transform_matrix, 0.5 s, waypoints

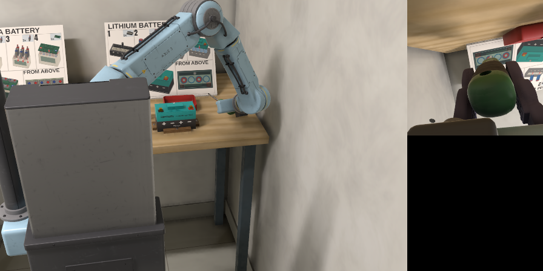R 445 -456 65, 83 16 -53, -18 98 1, 32. Camera -1031 -73 835, 85 -16 -50, -18 -98 1
matrix: -0.525 -0.184 0.831 0.445 -0.089 0.983 0.162 -0.456 -0.846 0.011 -0.533 0.065; gripper: 0.032

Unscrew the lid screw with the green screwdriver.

matrix: -0.864 -0.072 0.498 0.430 -0.033 0.996 0.087 -0.391 -0.502 0.058 -0.863 0.180; gripper: 0.018
